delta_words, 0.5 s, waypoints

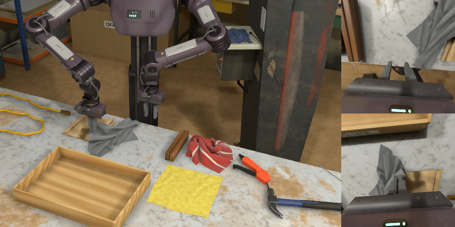R -299 1021 1515, 0 100 0, -93 0 37, 3. L -55 1019 1634, 0 100 0, -93 0 37, 34. Base. Camera 1114, 2 53 85, 100 -3 0

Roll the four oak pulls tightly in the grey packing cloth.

R right 0 open 1 L left 39 down 16 away 47 tipaway 0 B500500500
